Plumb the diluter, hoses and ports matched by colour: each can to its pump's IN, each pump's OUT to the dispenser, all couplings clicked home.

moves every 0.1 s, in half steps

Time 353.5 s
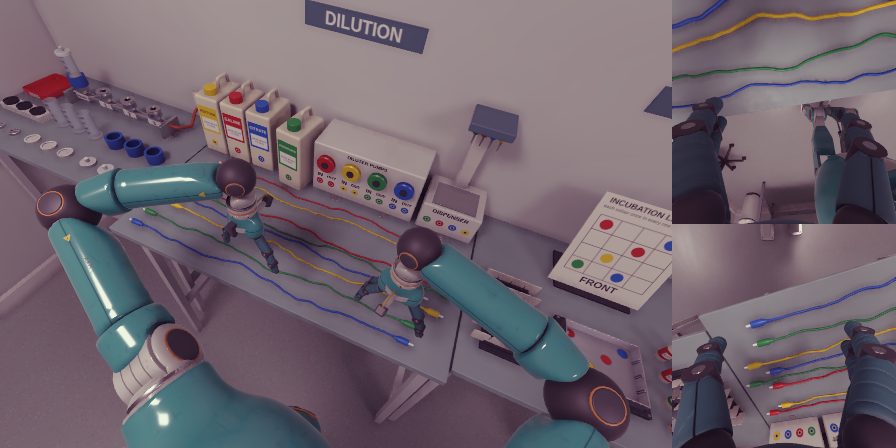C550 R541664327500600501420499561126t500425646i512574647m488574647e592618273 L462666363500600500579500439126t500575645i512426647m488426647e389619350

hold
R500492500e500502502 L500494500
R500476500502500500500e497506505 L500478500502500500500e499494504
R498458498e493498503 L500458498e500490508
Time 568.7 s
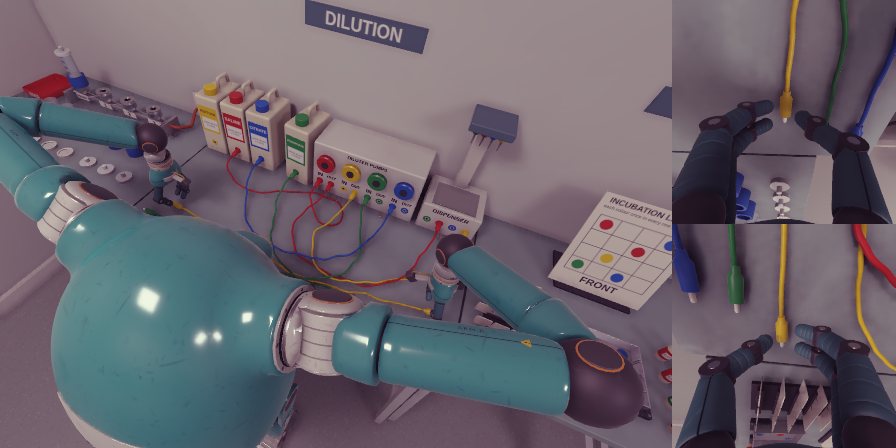C550 R576685343513599501519496598024t500479645i512520646m488519647e580597275 L392687423491599510450504413023t500521645i512481646m488480647e332602394

hold
L500500500
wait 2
R502508499500502500500 L500508500
R504516498500506500500 L498516501
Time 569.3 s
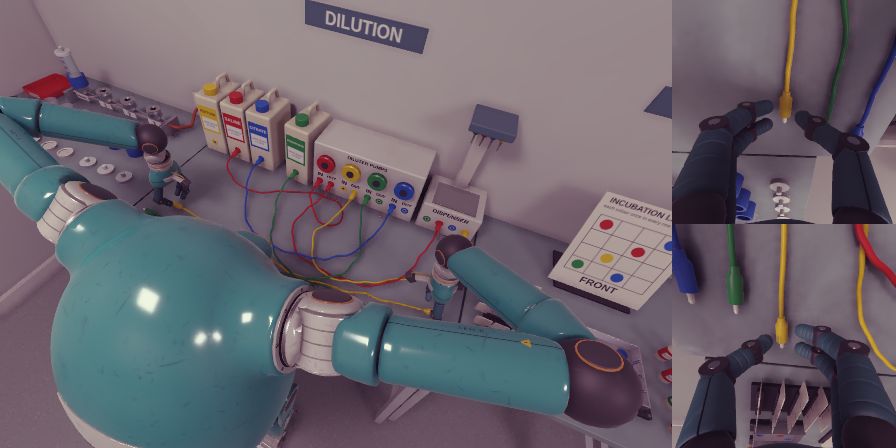C550 R576686343514599501519496598024t500479645i512520646m488519647e580597275 L392688423491599510450504413023t500521645i512481646m488480647e332602394

R504522498500506500500 L498522501
R501524497500504500500 L499524498
R501522497 L499522498
R500516500500502500500 L500516500
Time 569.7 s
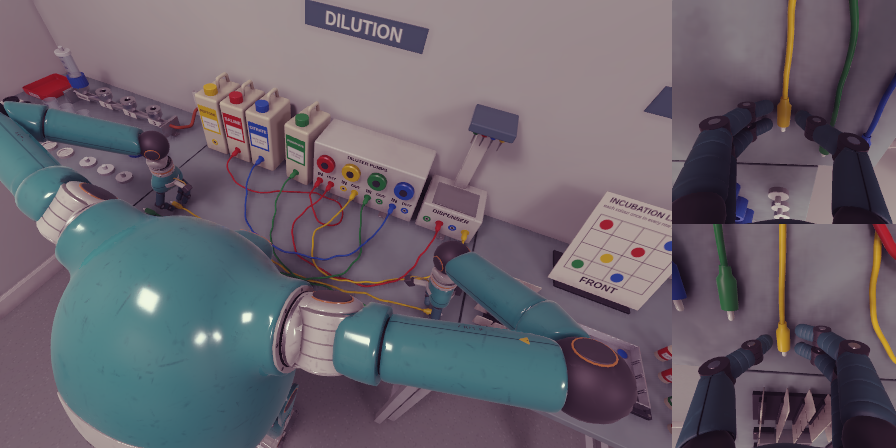C550 R577691342513599501523496597024t500479645i512520646m488519647e581600276 L392693423491599510450504413023t500521645i512481646m488480647e332605395

R500510500 L500510500500498500500
R500506500 L500506500
hold
hold
R498504501t500504500i500496500m500495500 L503506501t500497501i500504500m500505500
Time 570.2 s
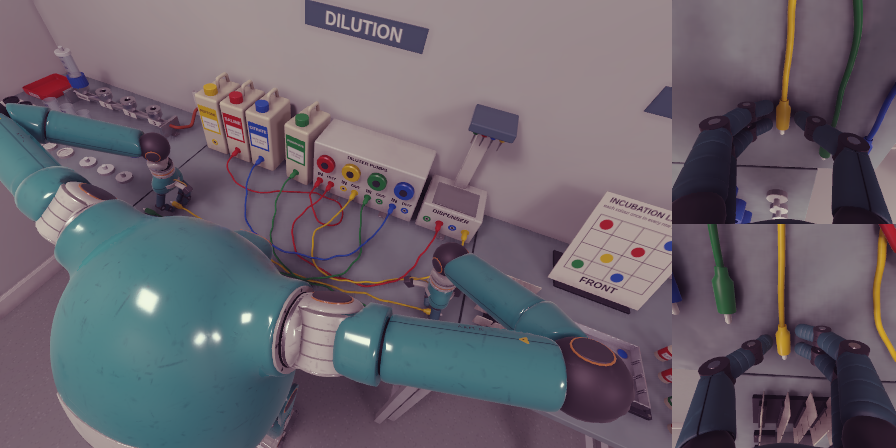C550 R577692342513599501523496597023t500479645i512520646m488519647e581600277 L391693423491599510451504413023t500520645i512481646m488480647e332606395

L504506498
Rt500504500m500495500 L502506499t500497501i500505500m500505500
R500504500t500504500i500496500m500495500 L501506502t500496500i500505500m500505500
Rt500504500m500495500 Lt500496500i500505500m500505500
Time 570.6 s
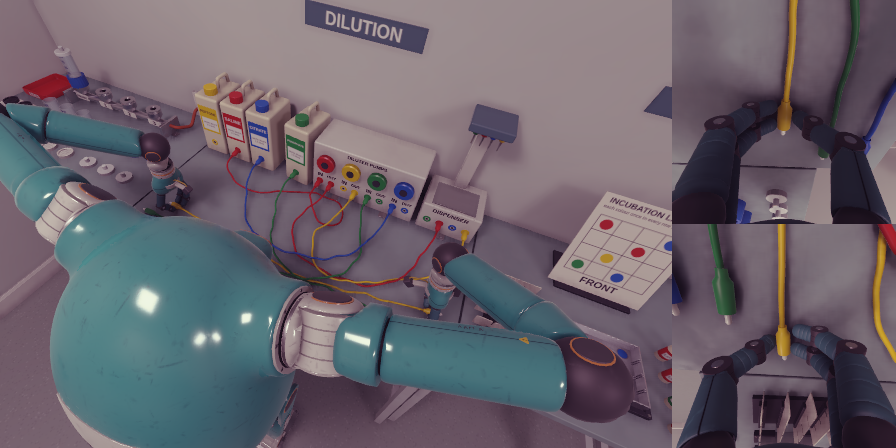C550 R577692342513599501523496597015t500483645i512517646m488514647e581600277 L391693423490599509451503413015t500517645i512485646m488485647e332606395

Rt500504500i500496500m500495500 Lt500496500i500505500m500505500
Rt500499500i500496500m500500499 Lt500495498i500504498m500504498
Rt500501500i500501500m500498499 Lt500483492i500513494m500513494
Rt500513495i500492497m500489496 Lt500472484i500521489m500521489
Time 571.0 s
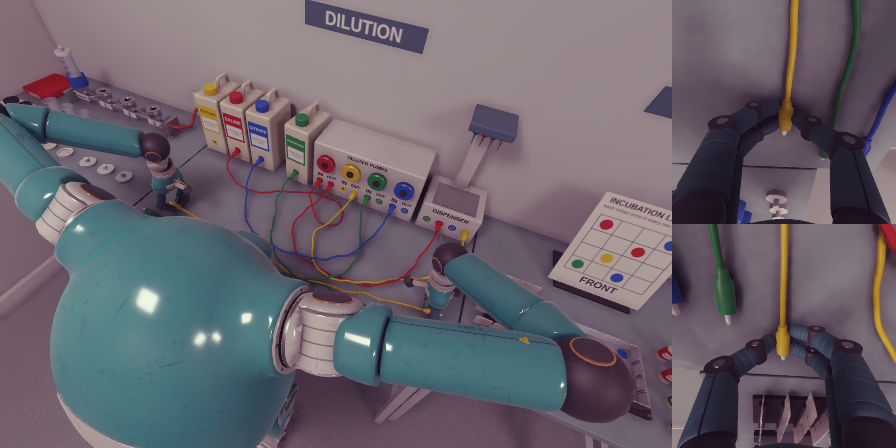C550 R577692342513599501523496597013t500483645i512514646m488513647e581600277 L392693423491599509451504413010t500516645i512488646m488488646e332606395

Rt500525488i500484493m500480491 Lt500470482i500523488m500524488
R500500500t500532481i500476489m500474487 L501500502
R501494502 L501494502t500471484
R503478505i500477489m500474487 L503478503
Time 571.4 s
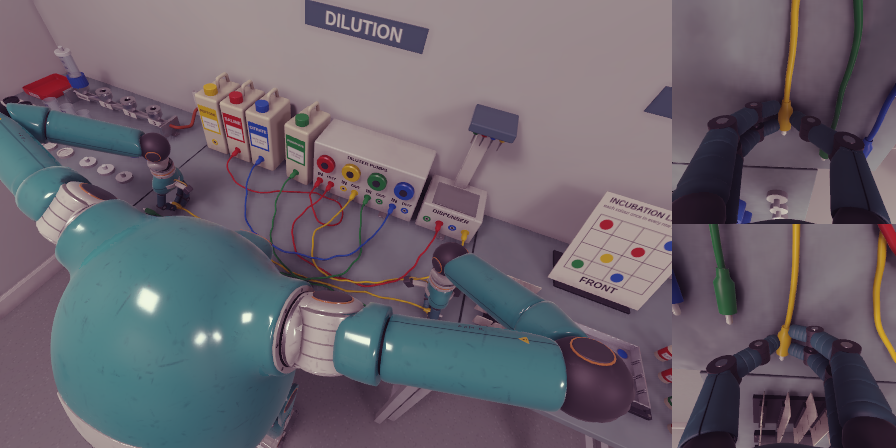C550 R577692343513599501523496597004t500490643i512511645m488511646e581600276 L392693423491599510451504413008t500514644i512488646m488489646e332606395

R502466508t500523487i500482491m500478489 L507464506
R500460515t500518491i500486494m500482492 L511458510
R503462521t500514494i500489496m500485494 L514462516
R502476514t500510496i500492497m500488495 L510476513
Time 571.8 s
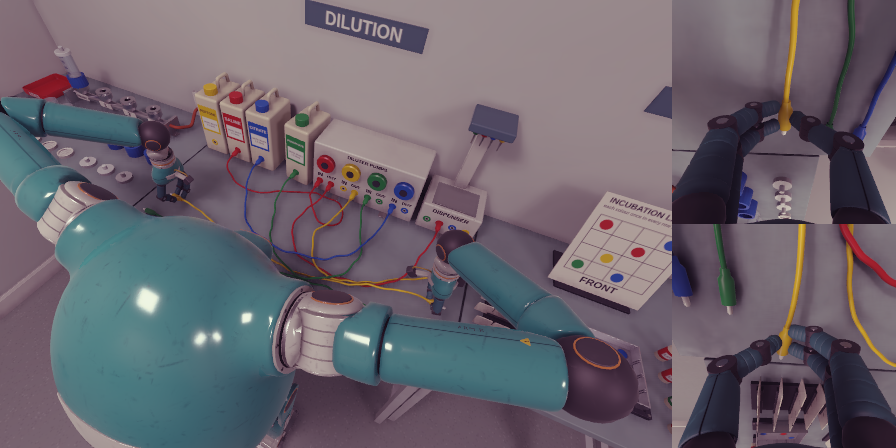C550 R577684345513599501523496597005t500489643i512512646m488511647e580598276 L394685425491599510451504413008t500514644i512488646m488489646e333604395

Rt500506498i500495498m500491497
R500500500t500503499i500498499m500494498
Rt500502499i500499499m500495498
R500502500t500503499
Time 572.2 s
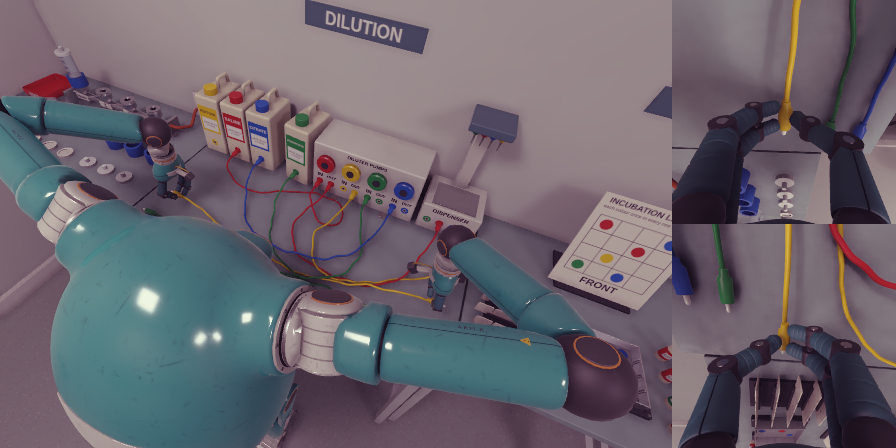C550 R577683346513599501523496597002t500490643i512511645m488508646e580598277 L394684426491599510451504413008t500514644i512488646m488489646e333604396

R498510492t500502500i500499500m500497499
R499520483t500502500i500498500
R500524485t500500502i500499502m500499502
R499516494t500500502i500498502m500499502
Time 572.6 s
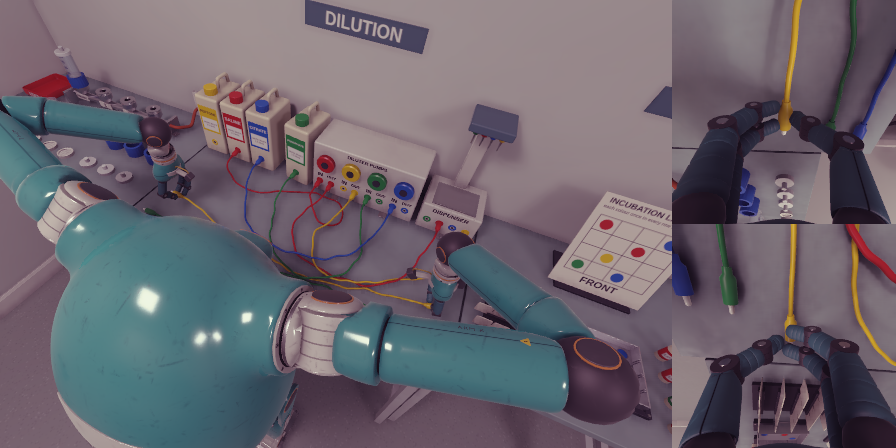C550 R577686344513599501523496597000t500492644i512510645m488505645e580598276 L394684426491599510451504413008t500514644i512488646m488489646e333604396

R499506498t500501502i500497501 L500500500
Rt500503501i500495500
R500500500t500502499i500498499m500498499
Rt500499499i500501499m500501499
